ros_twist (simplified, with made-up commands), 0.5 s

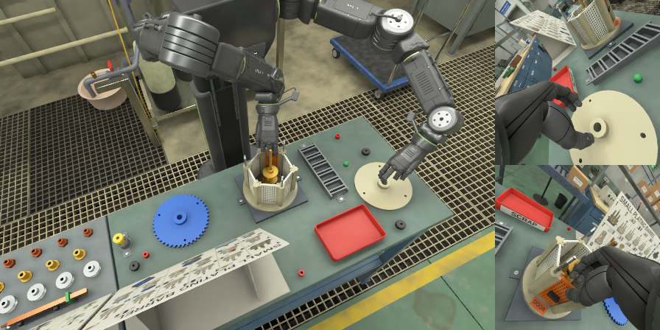R 384 -19 138, 2 -2 -100, 88 -47 3, 14, tips 13 26 105, 20 53 105, 5 53 105, -8 34 55, -18 33 49. L 589 271 79, 0 0 -100, -13 99 0, 45, tips 12 -10 104, 20 -68 105, 5 -69 105, -8 -34 55, -17 -33 50. Base. Camera 837 -281 824, -53 21 -82, 44 90 -6

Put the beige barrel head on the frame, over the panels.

right_twist: {linear: {x: 0.019, y: -0.050, z: 0.173}, angular: {x: 0.00, y: 0.00, z: 0.09}}
right_gripper: {position: 0.024}
right_thumb: {thumb_x: 0.000, thumb_y: -0.004, thumb_z: 0.000}
right_index: {index_x: 0.000, index_y: 0.004, index_z: 0.000}
right_middle: {middle_x: 0.000, middle_y: 0.004, middle_z: 0.000}
right_ring: {ring_x: 0.000, ring_y: 0.000, ring_z: 0.000}
right_little: {little_x: 0.000, little_y: 0.000, little_z: 0.002}
left_twist: {linear: {x: 0.000, y: 0.000, z: -0.081}, angular: {x: 0.00, y: -0.01, z: -0.01}}
left_gripper: {position: 0.044}
left_thumb: {thumb_x: 0.000, thumb_y: -0.003, thumb_z: 0.000}
left_index: {index_x: 0.000, index_y: 0.003, index_z: 0.000}
left_middle: {middle_x: 0.000, middle_y: 0.002, middle_z: 0.000}
left_ring: {ring_x: 0.000, ring_y: 0.000, ring_z: 0.000}
left_little: {little_x: 0.000, little_y: 0.000, little_z: 0.000}
cmd_vel: {linear: {x: 0.000, y: 0.000}, angular: {z: 0.000}}
